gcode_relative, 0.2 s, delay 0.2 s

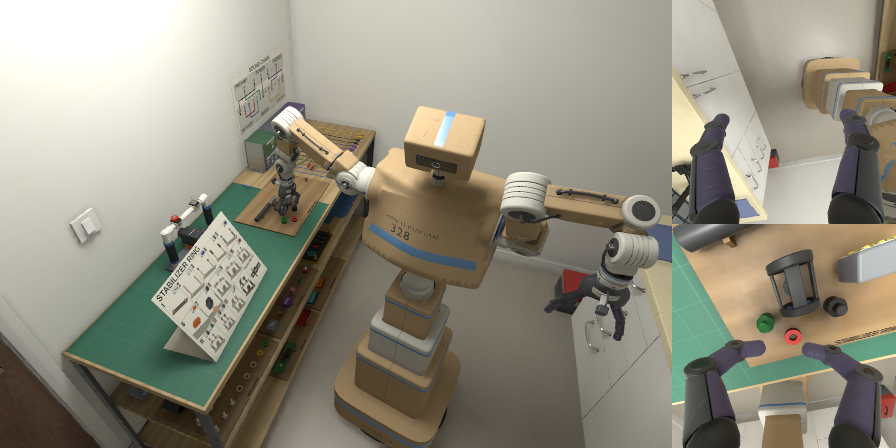R -65 -644 67, 0 0 -100, -99 14 0, 38, tips 0 -28 130, 0 27 131. L 223 454 384, 0 0 -100, 0 -100 0, 126, tips 0 75 146, 0 -74 147. Base. Camera 1015 244 1164, -65 -39 -65, -52 86 1

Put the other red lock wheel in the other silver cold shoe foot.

T1 G91 G1 X-0.6 Y1.9 Z-9.1 A0.1 B0.1 C1.1 S38.0
